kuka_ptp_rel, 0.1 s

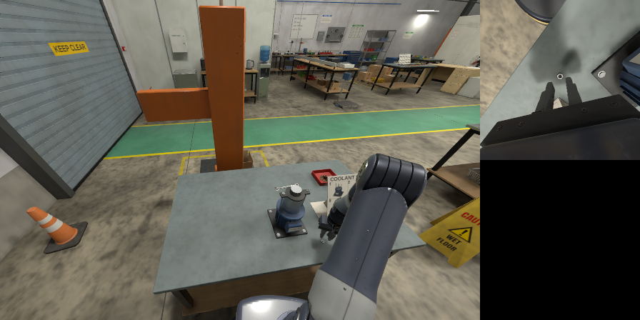R joints 31 54 91 0 35 -13, 442 -226 815, 0 0 -100, 30 95 0, 25. Torso joints 541. Base. Camera 27 159 1580, 79 6 -61, 8 -100 0

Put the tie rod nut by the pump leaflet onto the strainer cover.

PTP_REL {A1 0.07, A2 1.45, A3 0.11, A4 0.48, A5 -1.91, A6 -2.01}
